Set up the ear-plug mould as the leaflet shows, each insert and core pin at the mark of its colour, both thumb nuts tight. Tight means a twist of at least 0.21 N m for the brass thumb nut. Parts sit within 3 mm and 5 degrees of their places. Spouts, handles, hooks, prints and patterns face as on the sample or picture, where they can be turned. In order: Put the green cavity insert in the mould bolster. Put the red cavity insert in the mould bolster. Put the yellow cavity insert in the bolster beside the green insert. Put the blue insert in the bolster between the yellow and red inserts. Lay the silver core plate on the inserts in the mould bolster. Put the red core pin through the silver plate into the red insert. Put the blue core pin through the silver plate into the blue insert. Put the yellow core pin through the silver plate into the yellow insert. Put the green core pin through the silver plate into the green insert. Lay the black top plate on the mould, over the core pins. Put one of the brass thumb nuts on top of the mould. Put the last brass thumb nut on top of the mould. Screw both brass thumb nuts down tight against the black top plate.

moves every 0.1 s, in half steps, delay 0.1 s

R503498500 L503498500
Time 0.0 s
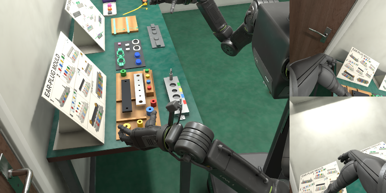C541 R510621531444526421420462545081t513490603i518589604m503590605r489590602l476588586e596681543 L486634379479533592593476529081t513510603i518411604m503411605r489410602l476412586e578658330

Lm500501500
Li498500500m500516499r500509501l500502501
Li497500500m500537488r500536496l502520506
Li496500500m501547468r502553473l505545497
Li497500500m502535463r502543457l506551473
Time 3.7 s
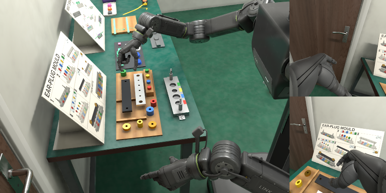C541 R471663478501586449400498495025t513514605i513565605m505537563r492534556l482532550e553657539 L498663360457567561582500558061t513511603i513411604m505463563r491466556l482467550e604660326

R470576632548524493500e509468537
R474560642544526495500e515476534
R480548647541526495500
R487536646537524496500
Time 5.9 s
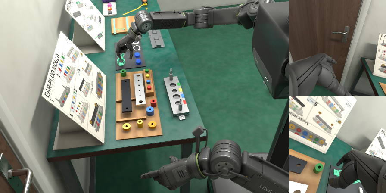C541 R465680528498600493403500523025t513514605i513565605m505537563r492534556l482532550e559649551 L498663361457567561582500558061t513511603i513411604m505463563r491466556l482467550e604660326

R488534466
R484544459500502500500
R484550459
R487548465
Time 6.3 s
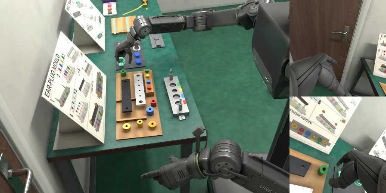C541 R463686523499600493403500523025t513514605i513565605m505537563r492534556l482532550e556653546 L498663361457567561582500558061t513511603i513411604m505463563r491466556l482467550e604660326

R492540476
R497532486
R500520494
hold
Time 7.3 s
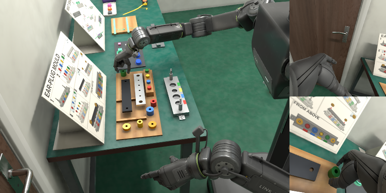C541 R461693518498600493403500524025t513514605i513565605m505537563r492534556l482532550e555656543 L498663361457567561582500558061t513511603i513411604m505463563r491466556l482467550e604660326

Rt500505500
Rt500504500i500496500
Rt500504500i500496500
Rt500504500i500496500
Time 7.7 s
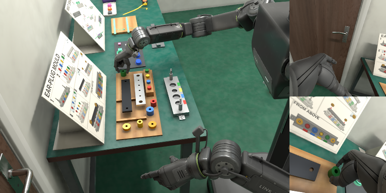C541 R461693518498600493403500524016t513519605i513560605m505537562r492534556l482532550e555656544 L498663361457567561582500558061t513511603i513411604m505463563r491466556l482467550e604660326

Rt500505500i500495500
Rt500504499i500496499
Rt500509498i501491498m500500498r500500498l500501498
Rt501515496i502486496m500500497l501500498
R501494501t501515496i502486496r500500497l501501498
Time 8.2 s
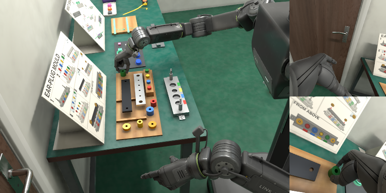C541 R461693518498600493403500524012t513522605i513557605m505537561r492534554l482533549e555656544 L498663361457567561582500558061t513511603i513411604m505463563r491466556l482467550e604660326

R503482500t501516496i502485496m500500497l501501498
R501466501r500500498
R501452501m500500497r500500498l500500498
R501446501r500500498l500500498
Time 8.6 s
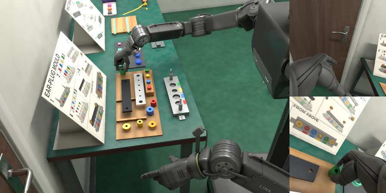C541 R461689519498600493403500524012t513523605i513557605m505537558r492534552l482534546e555654544 L498663361457567561582500558061t513511603i513411604m505463563r491466556l482467550e604660326

R503450500
R503462500i502484495m500500498r500500498l500500498
hold
hold
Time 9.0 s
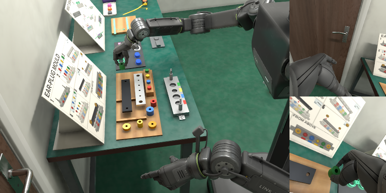C541 R461682518498600493403500524012t513522605i512557605m505537555r492534549l482534544e554652545 L498663361457567561582500558061t513511603i513411604m505463563r491466556l482467550e604660326

Rm500501498r500501498l500501499
hold
hold
R501496501e499492501 L503496500
R501488501e496482501 L503488500e497490500
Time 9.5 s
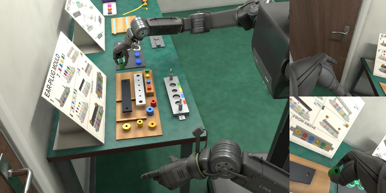C541 R461682518498600493403500524012t513522605i512557605m505538553r492535548l482535543e554652545 L498663361457567561582500558061t513511603i513411604m505463563r491466556l482467550e604660326

R501474501e497470500 L503474500e497478500
R503462500e497460497 L501460501e497462500
R503448500e497450497 L501448501e497450500
R503438500e497444497 L503438500e496442499
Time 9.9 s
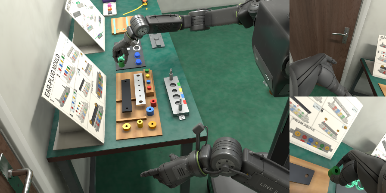C541 R461678519498600493403500524012t513522605i512557605m505538553r492535548l482535543e554645545 L498658361457567561582500558061t513511603i513411604m505463563r491466556l482467550e604655326

R503432500e496440499 L503434500e494440497
R503436500e496442499 L503436500e496442499
R503438500e497444497 L503438500e496442499
R501442501e497444497 L503442500e497444500
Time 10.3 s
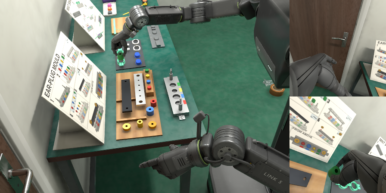C541 R461667518498600493403500524012t513522605i512557605m505538553r492535548l482535543e553636545 L498647361457567561582500558061t513511603i513411604m505463563r491466556l482467550e604645325

R501442501e497444497 L503442500e497444500
R501444501e497444497 L501444501e497444500
R503444500e497444497 L501444501e497444500
R503444500e497444497 L501446501e497444500
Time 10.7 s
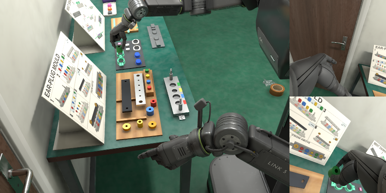C541 R461657519498600493403500524012t513522605i512557605m505538553r492535548l482535543e553626545 L498638361457567561582500558061t513511603i513411604m505463563r491466556l482467550e603635325

R503446500e497446497 L503446500e500446500
R503444500e497446497 L503444500e499446499
R503448500e497448497 L503446500e499448499
R503448500e497448497 L504448501e497448500
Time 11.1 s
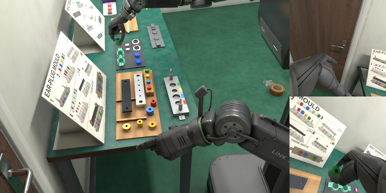C541 R461648518498600493403500524012t513522605i512557605m505538553r492535548l482535543e553617545 L498628361457567561582500558061t513511603i513411604m505463563r491466556l482467550e604626325

R501446501e497448497 L504448501e497448500
R501448501e497448497 L503448500e497448500
R501452501e497450497 L503452500e499450501
R503462500e500454497 L503462500e501456504
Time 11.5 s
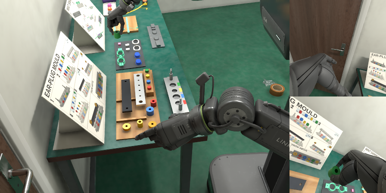C541 R461639518498600493403500524012t513522605i512557605m505538553r492535548l482535543e553608545 L498620361457567561582500558061t513511603i513411604m505463563r491466556l482467550e604617325

R503476500 L501476501e500470503
hold
hold
L503496500
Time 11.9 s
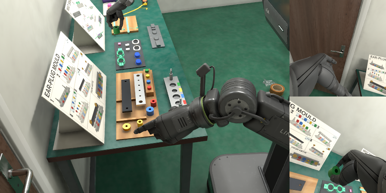C541 R461636518498600493403500524012t513522605i512557605m505538553r492535548l482535543e554604545 L498616361457567561582500558061t513511603i513411604m505463563r491466556l482467550e604614326

hold
hold
R511502497500492500500
R522510491500484500500
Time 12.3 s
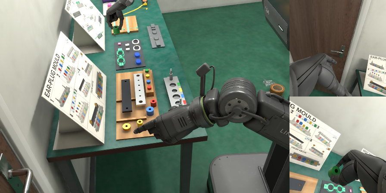C541 R461636518498600493403500523012t513522605i512557605m505538553r492535548l482535543e554605545 L498616361457567561582500558061t513511603i513411604m505463563r491466556l482467550e604614326

R538524484500472500500
R551534479500464500500
R558542475500456500500
R562544473500452500500
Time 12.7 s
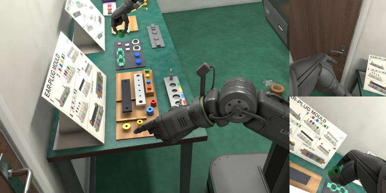C541 R468641515500600493400500504012t513522605i512557605m505538553r492535548l482535543e560607549 L498616361457567561582500558061t513511603i513411604m505463563r491466556l482467550e604614326

R563544472500452500500
R565544470499452499500
R563544472499452499500
R563544472499452499500
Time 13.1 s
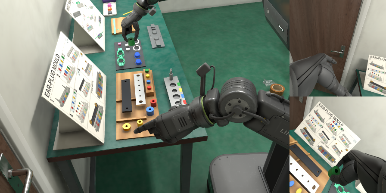C541 R479649510502600494403500476012t513522605i512557605m505538553r492535548l482535543e567608554 L498616361457567561582500558061t513511603i513411604m505463563r491466556l482467550e604614326

R562544471500452500500
R563546472500452500500
R563546469500450500500
R563544472499452499500
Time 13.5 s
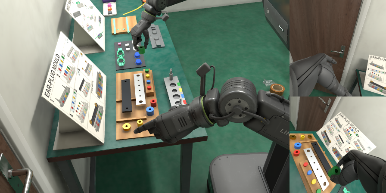C541 R489657505503600495414500450012t513522605i512557605m505538553r492535548l482535543e572609557 L498616361457567561582500558061t513511603i513411604m505463563r491466556l482467550e604614326

R562544471499452499500
R563544469499452499500
R563546469500452500500
R563544472500452500500
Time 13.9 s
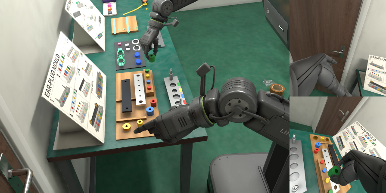C541 R499665500505600496431500427012t513522605i512557605m505538553r492535548l482535543e575610557 L498616361457567561582500558061t513511603i513411604m505463563r491466556l482467550e604614326

R563544472500452500500
R560542472499454499500
R550536476499460499500
R536526482499470499500
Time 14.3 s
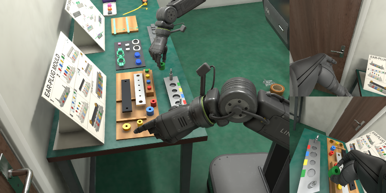C541 R509672495506600497453500412012t513522605i512557605m505538553r492535548l482535543e576612557 L498616361457567561582500558061t513511603i513411604m505463563r491466556l482467550e604614326

R524516490500482500500
hold
hold
hold
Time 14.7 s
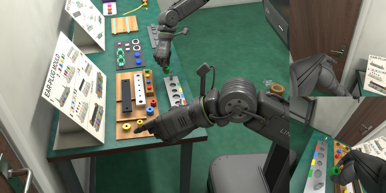C541 R512674494506600498460500408012t513522605i512557605m505538553r492535548l482535543e576613556 L498616361457567561582500558061t513511603i513411604m505463563r491466556l482467550e604614326

hold
R508510497
R518526493
R531548488
R539564485
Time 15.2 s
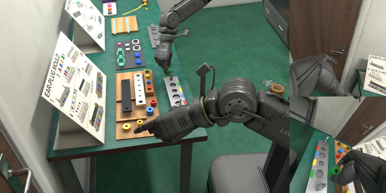C541 R514678493506600498460500408012t513522605i512557605m505538553r492535548l482535543e577615556 L498616361457567561582500558061t513511603i513411604m505463563r491466556l482467550e604614326

R534564488
R522554491
R510532496
hold
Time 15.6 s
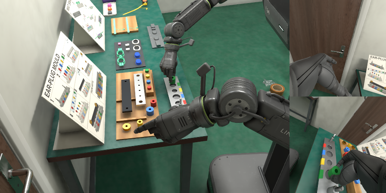C541 R518688491507600497460500408012t513522605i512557605m505538553r492535548l482535543e579619554 L498616361457567561582500558061t513511603i513411604m505463563r491466556l482467550e604614326

R503504500
hold
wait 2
R503504500
R503510500
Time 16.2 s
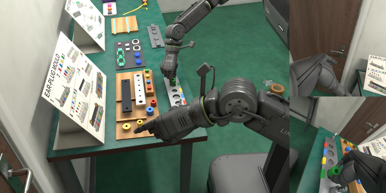C541 R518689491506600498460500408012t513522605i512557605m505538553r492535548l482535543e579619553 L498616361457567561582500558061t513511603i513411604m505463563r491466556l482467550e604614326

R503516500
R503516500499500501500
R503516500
R501514501
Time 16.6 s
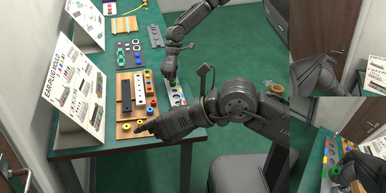C541 R518691491506600497460500408012t513522605i512557605m505538553r492535548l482535543e580620553 L498616361457567561582500558061t513511603i513411604m505463563r491466556l482467550e604614326

hold
hold
R503500500
hold
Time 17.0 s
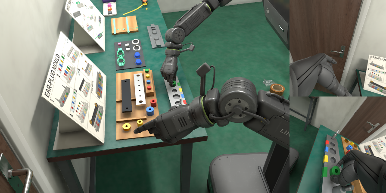C541 R518693491506600497460500408012t513522605i512557605m505538553r492535548l482535543e580621552 L498616361457567561582500558061t513511603i513411604m505463563r491466556l482467550e604614326

hold
Rt500508498i501492498
Rt501500500i500499500
Rt500499500i500501500
Rt500499500i500501500
Rt500498500i500502500
Rt500497500i500502500
Rt500494500i500506500m500499503r500499502l500500501
Ri500504500m500499506r500499505l500498505
Rt500497500i500502500m500499506l500499503
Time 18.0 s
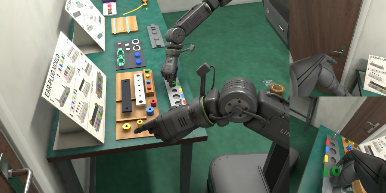C541 R518693491506600497460500408021t512516605i512563605m505537555r492534549l482535544e580621552 L498616361457567561582500558061t513511603i513411604m505463563r491466556l482467550e604614326

Rm500500505
R499488501m500500503r500500502l500500501
R494470503m500500502e492484509
R487452504499506499500m500500502r500500502e492476514
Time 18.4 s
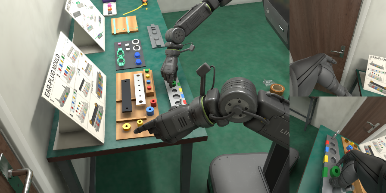C541 R518692491506600497460500408023t512515605i512564605m505536561r492534553l482533547e579620553 L498616361457567561582500558061t513511603i513411604m505463563r491466556l482467550e604614326

R479442505493514496500r500500502l500500501
R476450499487524496500l501499503
R479468493483534495500
R483484489482540496500l501500501
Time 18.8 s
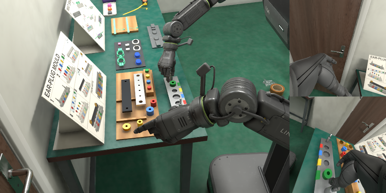C541 R515684491507599492452497412023t512515605i512564605m505536562r492534555l482533549e579617555 L498616361457567561582500558061t513511603i513411604m505463563r491466556l482467550e604614326

R488494486480542495500
R490498485480542495500
R490498485479544493500
R490498485479544493500
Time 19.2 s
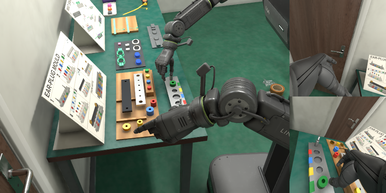C541 R512682488507598479432490428023t512515605i512564605m505536562r492534555l483533550e582619555 L498616361457567561582500558061t513511603i513411604m505463563r491466556l482467550e604614326

R493498485480544495500
R493498485479542496500
R493498485479542496500
R490498485480544495500
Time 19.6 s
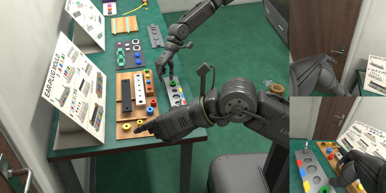C541 R510682485504594466416485449023t512515605i512564605m505536562r492534555l483533550e586622553 L498616361457567561582500558061t513511603i513411604m505463563r491466556l482467550e604614326

R491498483480544495500
R491498483480544495500
R491498483480544495500
R493500485480544495500
